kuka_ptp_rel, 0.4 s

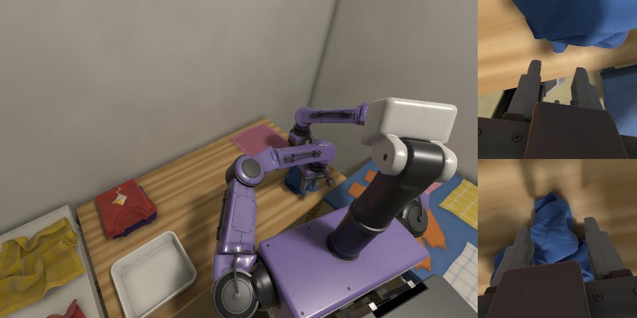R joints 126 33 33 85 -33 -74 35, 569 -271 79, 0 0 -100, 23 -97 0, 58. L joints 107 -21 74 70 -41 -90 102, 369 -209 83, 0 0 -100, -19 -98 0, 36. Torso joints 642. Base. Camera -46 290 865, 63 -27 -73, -38 -92 1

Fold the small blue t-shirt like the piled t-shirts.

R: PTP_REL {A1 -3.50, A2 -1.07, A3 0.21, A4 -0.83, A5 -2.37, A6 3.15, A7 -0.55}
L: PTP_REL {A1 -3.87, A2 -0.64, A3 -1.95, A4 -0.65, A5 -3.84, A6 2.28, A7 -0.18}
